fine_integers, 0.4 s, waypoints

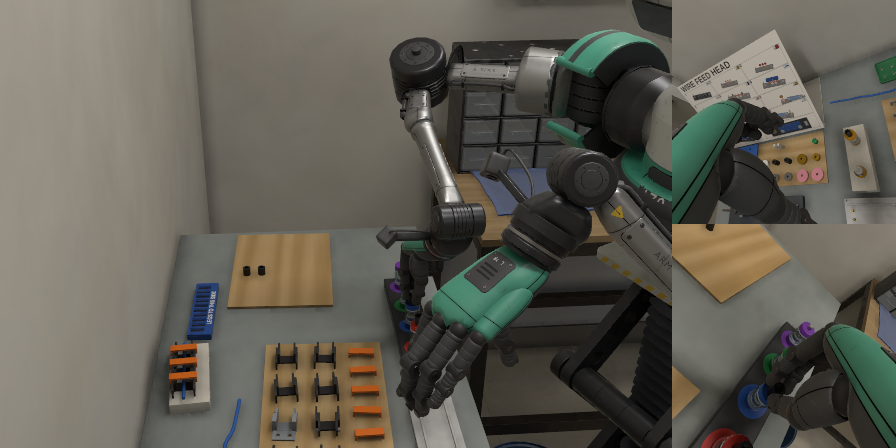R 328 -269 81, 2 -4 -100, -20 -98 3, 4, tips 15 36 125, 25 55 126, 6 55 125, -10 42 57, -21 41 52. L 564 192 321, 0 0 -100, -100 0 0, 96, tips 15 12 123, 21 -106 124, 4 -106 125, -13 -107 122, -28 -104 102. Base. Camera 958 721 827, -39 -79 -47, -90 44 0
32831,-26864,8141,30877,-3179,357,399,1488,3620,12477,2519,5496,12620,635,5542,12486,-1030,4195,5740,-2146,4084,5232,56428,19157,32147,22189,-22201,8,9600,1511,1200,12309,2107,-10567,12423,401,-10620,12530,-1250,-10690,12154,-2810,-10439,10221,0,0,0

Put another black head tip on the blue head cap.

32837,-26879,8128,30877,-3184,355,761,1480,3503,12484,2560,5754,12657,640,5789,12534,-1003,4179,5777,-2085,4040,5296,56435,19149,32145,22209,-22213,1,9600,1511,1200,12309,2107,-10567,12423,401,-10620,12530,-1250,-10690,12154,-2810,-10439,10221,11,-4,-1
